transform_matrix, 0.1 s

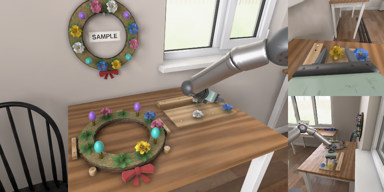R 537 -234 42, -44 -77 -47, -87 49 0, 60. Base. Camera 483 645 454, 42 -79 -45, -88 -47 0
matrix: -0.227 -0.871 -0.435 0.537 -0.408 0.491 -0.770 -0.234 0.884 0.002 -0.467 0.042; gripper: 0.060
base: 0.000 0.000 0.000

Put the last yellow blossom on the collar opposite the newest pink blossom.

matrix: -0.228 -0.871 -0.434 0.535 -0.409 0.490 -0.770 -0.239 0.884 0.001 -0.468 0.034
